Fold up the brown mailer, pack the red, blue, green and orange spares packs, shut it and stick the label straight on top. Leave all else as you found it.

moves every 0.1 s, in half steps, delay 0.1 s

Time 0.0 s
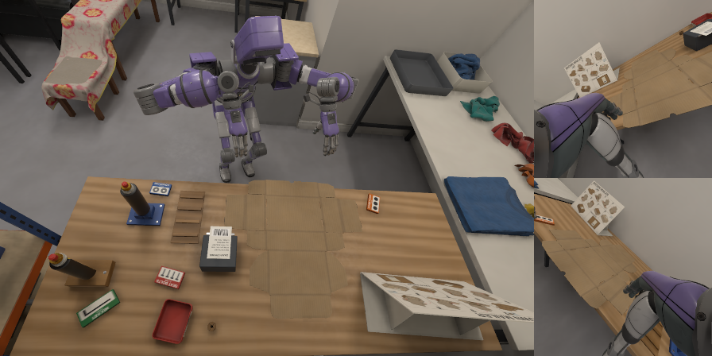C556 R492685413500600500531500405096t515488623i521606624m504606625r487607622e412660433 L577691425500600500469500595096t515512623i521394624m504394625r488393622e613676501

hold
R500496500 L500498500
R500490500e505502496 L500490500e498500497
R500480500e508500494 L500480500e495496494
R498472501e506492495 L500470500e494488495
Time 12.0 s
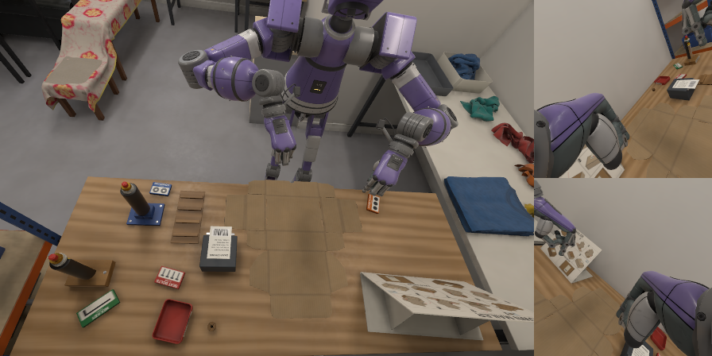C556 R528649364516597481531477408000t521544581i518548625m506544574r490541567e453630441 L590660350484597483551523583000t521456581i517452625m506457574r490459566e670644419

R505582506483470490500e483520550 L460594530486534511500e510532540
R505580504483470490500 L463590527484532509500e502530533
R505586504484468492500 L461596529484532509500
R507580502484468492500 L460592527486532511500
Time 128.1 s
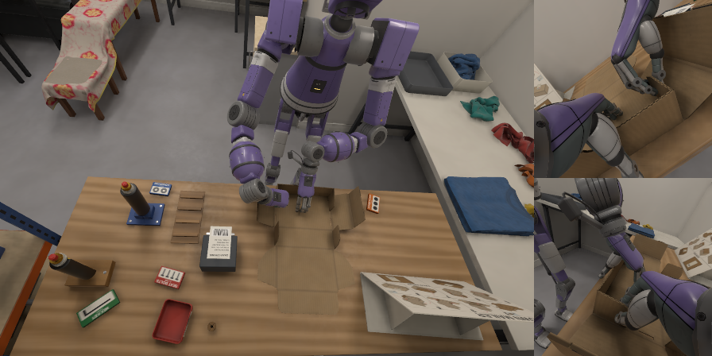C556 R532721371501596529600500497001t516540624i521556625m504556625r489547620e494663424 L558729378499600502503498600096t515513623i521395625m503395624r488393622e629680431

R495498496t499498500i500502500m500502500r500503500 Lm502498501
R495496484494500499500t499491499i500507499m500507499r500508500
R497494455481500502500t500486500i499514499m500511499r499524502 Lm502497502
R496494428471500501500t500484500i500517500m500515500r499523501 Lm503497502
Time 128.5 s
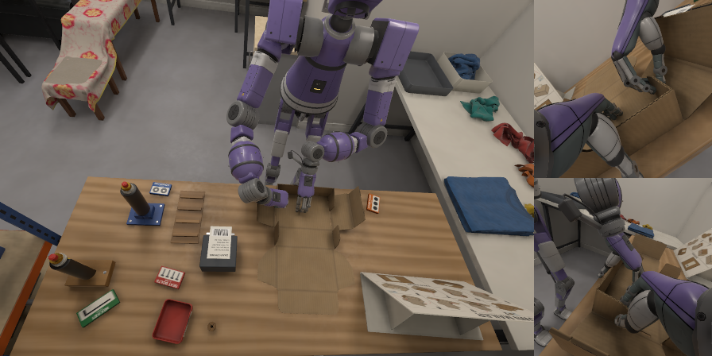C556 R531721368501597526600500497011t515535624i521561625m504561625r489553620e494663423 L558729378499600502503498600096t515513623i521395625m503395624r488393622e629680431

R496496418466500501500i500509501m500509501r499515501 L503524500509500498500
R497496415463500500500 Lt499499500
R497496415463500500500i500498500 L501524502m503496501
R496498418464500502500t500507500i500496500m501495500r500496500 Lm503495501
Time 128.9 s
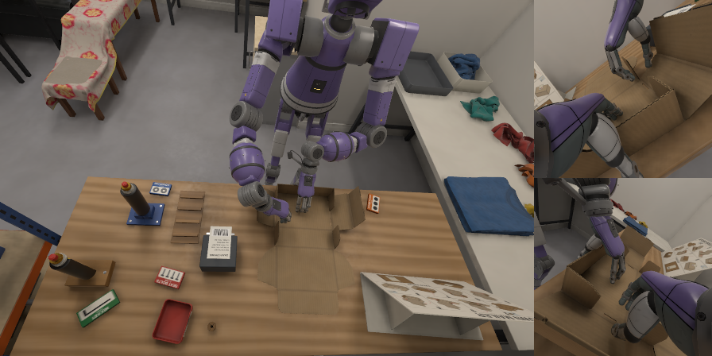C556 R531719349500600498600500497036t515522624i521573625m503573626r487573622e498658417 L558729378500600501502499600096t515512623i521395625m503395625r488393622e629680431

R496498418464500502500t500506500i500495500m501494500r500495500
R496500431471500501500i500495500m500494500r500495500
R498500457483500500500t500503500i500495500m500494500r500495500 Lm503494501
Rt500503500i500495500m500494500r500495500
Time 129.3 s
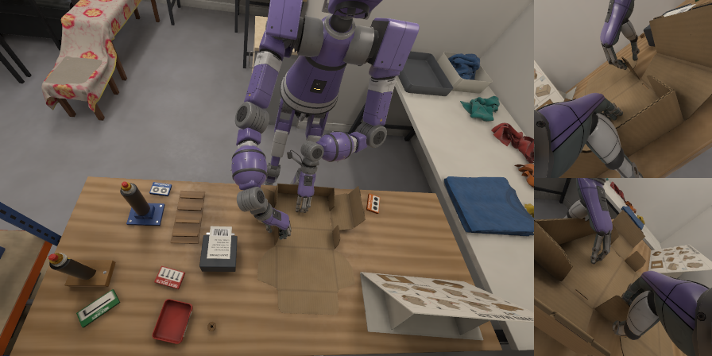C556 R530718335500598478600500497023t515528624i521567625m504565626r487567622e503654412 L558729378500600501502499600096t514512623i521395625m503395625r488393622e629680431

R500504497t500503500i500495500m500494500r500495500 Lm504494501
R500504497t500503500i500495500m500494500r500495500 Lt501499501m504493501
R502504496t500503500i500495500m500494499r500495500 L503524500
R502504496500500500500t500504500i500495500m500494499r500495500 Lt501498500m504493500
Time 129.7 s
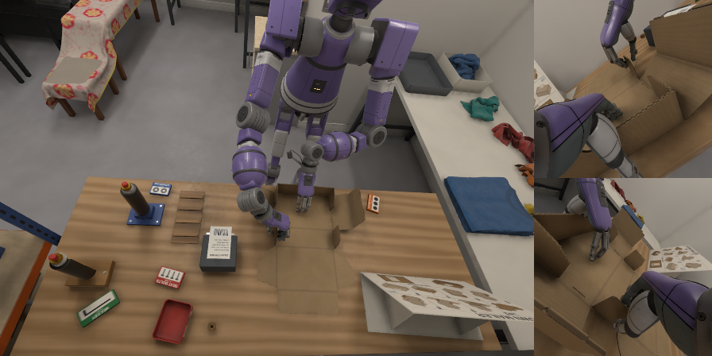C556 R530718335500597478600500497012t516532624i521561626m504558626r487560622e503654412 L558729378500600500502500600096t515513623i521395625m504394626r488393622e629680431

Rt499504500i500494500m500494500r500495500
R502502499t499504500i500494500r500495500
Rt500504500i500494500m500496500r500494500 Lt499500500
Rt500505500i500495500 Lt500500501
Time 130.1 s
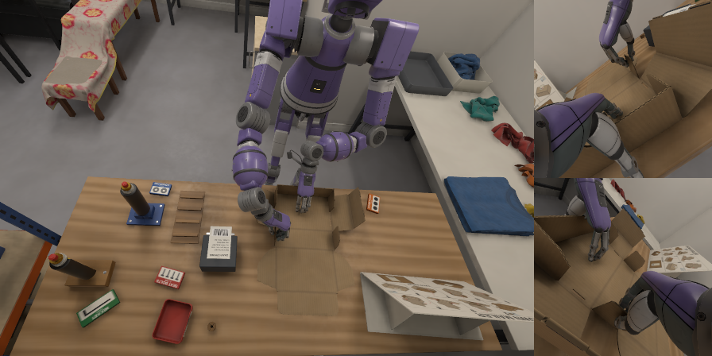C556 R531718335499597477600500497002t515536625i521554626m504552626r487554622e503654413 L558729378500600500502500600096t515512622i521395625m504391625r488393622e629680431

R500504497t501511496i499494497m500496498r500493500 Lm503497501
Rt503525489i499486493m501492495 Lm503498500
R502504496t505537480i498480489m501488493r501493497
Rt506537479r502492496 Lt499501500
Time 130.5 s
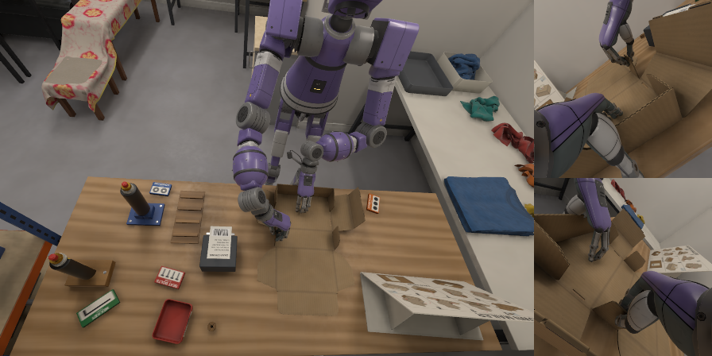C556 R531718335499597477600500497000t515538624i522550625m504551625r487550623e503654413 L558729378500600500502500600096t516512623i521395625m504392625r488393622e629680431

Rt505537479i497480489m501488493r502491496 Lm502499501
Rm501488494r502492496
Lm502500502
Ri498481490r502491496 Lt500499500
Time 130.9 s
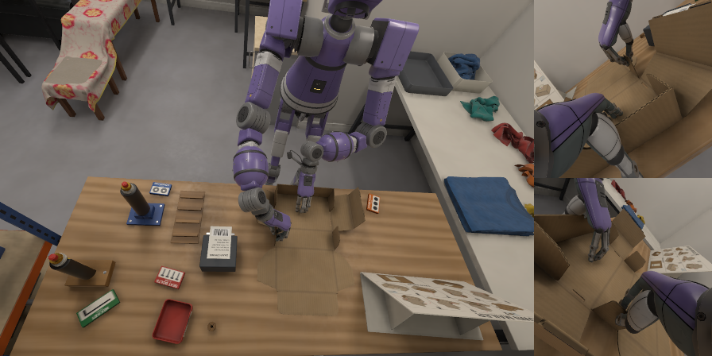C556 R531718335500597477600500498000t515539624i521550625m504550625r487550622e503654413 L558729378500600501502499600096t515513623i521395625m504392624r488393622e629680431

R500502500496502501500 Lm502500502
R500498510481502502500 Lm502500502
R500492520468502501500 Lm502501502
R499492526463500500500 Lt500499501
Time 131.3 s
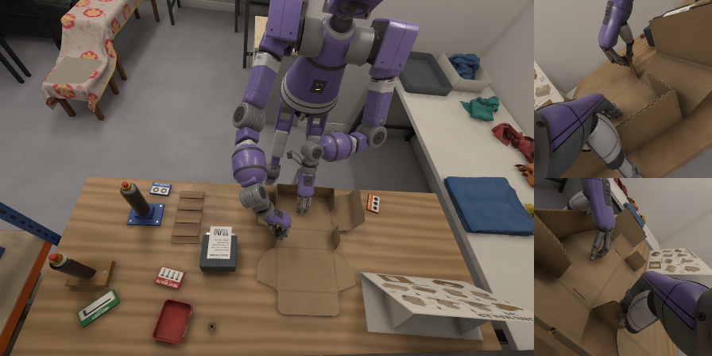C556 R531717336498594465600501497000t515539624i521550625m504551625r486550623e496662421 L557729378500600500502500600096t515513623i521395625m504393625r488393622e629680431

R499494526462500499500 Lt500498501
R500496527462500499500r503490495
R501498529463502500500
R501500529463502500500
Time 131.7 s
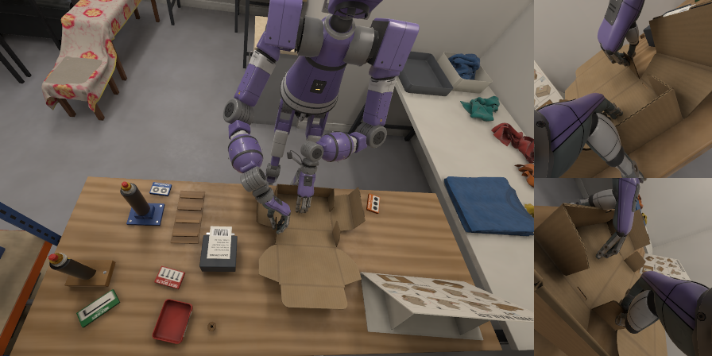C556 R531716341498581441600500497000t515539624i521550625m504550625r486550623e488671437 L557729378500600500502500600096t515512623i521395625m504393625r488393622e629680431

R501502529461500501500 Lm502501502
R501504529463500500500
R500506527464502499500
R500506523470502500500
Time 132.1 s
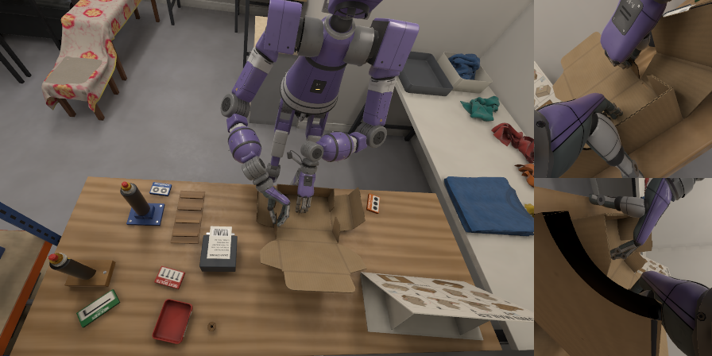C556 R532715346498561421600500497000t515538624i521550625m504550625r486550623e485676451 L557729377500600500503500600096t515511623i521395625m504393625r488393622e629680431

R500506517476500501500r503489494 Lt499499500
R501506514480500500500
R502508519482500499500 Lm502502502
R500512527
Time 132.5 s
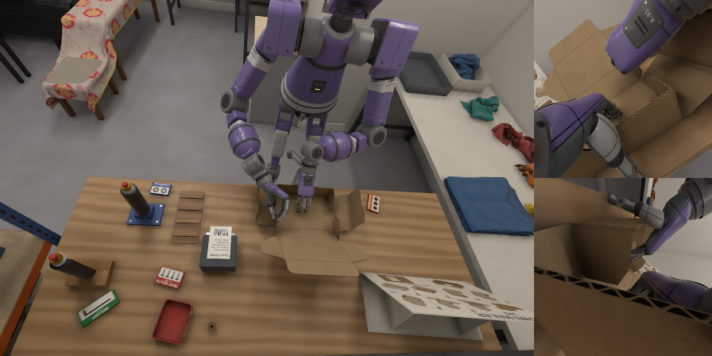C556 R532716349498548412600501498000t515538624i521550625m504550625r486549623e484678458 L557729377500600500503500600096t515511623i521395625m504393625r488393622e629680431

R501516534 Lm501502501
R502520536i498482491
R503526538502502499500 Lt500499500
R502530536i498484492m500490494
